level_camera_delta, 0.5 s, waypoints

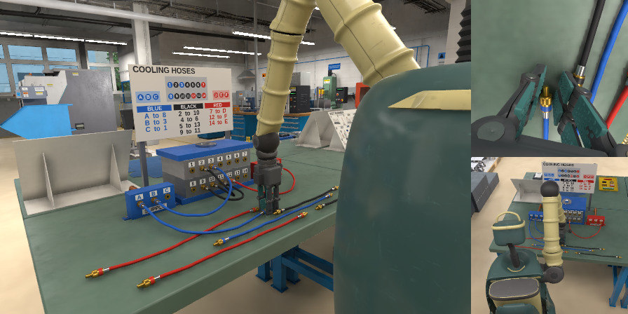R 101 372 913, 3 100 2, 55 0 -83, 22. Base. Camera 391, -1 21 98, 100 3 0

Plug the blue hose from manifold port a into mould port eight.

R493502496500501500478 B500500500
